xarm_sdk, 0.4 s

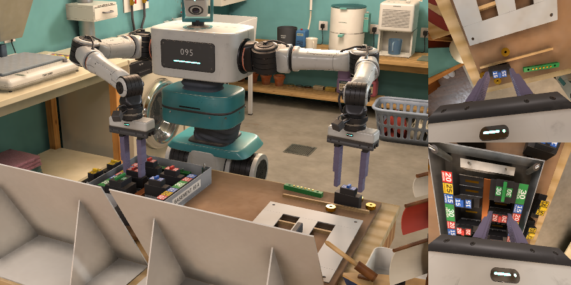R 494 15 75, 0 0 -100, 0 -100 0, 41. L 312 606 80, -1 0 -100, -11 -99 0, 58. Base. Camera 1817 979 749, -83 -44 -34, -46 89 -1
right.set_servo_cartesian([493.9, 15.2, 75.3, 180.0, -0.2, 0.2])
right.set_gripper_position(273)
left.set_servo_cartesian([311.5, 606.0, 80.0, 179.8, 0.3, -6.3])
left.set_gripper_position(386)
base.move(0.0, 0.0, 0.0)

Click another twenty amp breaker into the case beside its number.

right.set_servo_cartesian([494.9, 15.7, 79.3, 180.0, -0.2, 0.2])
right.set_gripper_position(353)
left.set_servo_cartesian([310.4, 606.4, 64.0, 179.9, 0.1, -6.7])
left.set_gripper_position(121)
